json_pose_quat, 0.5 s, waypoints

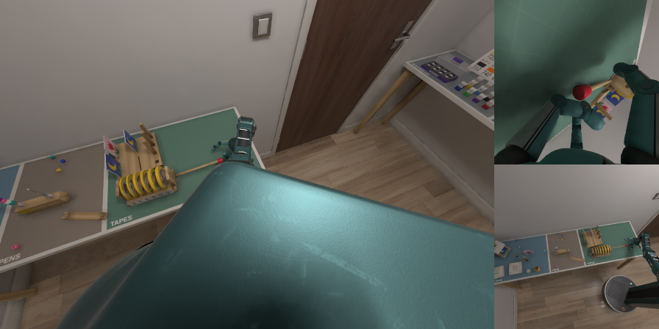R 297 -428 10, 58 47 -67, 52 42 75, 98, tips 0 28 102, 62 36 153, -62 36 153. Base. Head -72 61. Camera 50 -62 740, 15 -46 -88, -95 -31 0
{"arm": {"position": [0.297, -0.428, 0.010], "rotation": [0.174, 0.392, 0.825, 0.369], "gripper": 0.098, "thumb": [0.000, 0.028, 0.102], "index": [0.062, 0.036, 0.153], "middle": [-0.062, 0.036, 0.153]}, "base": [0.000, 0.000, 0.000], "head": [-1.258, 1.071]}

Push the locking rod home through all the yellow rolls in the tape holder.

{"arm": {"gripper": 0.048, "index": [0.029, 0.017, 0.154], "middle": [-0.029, 0.016, 0.154]}}
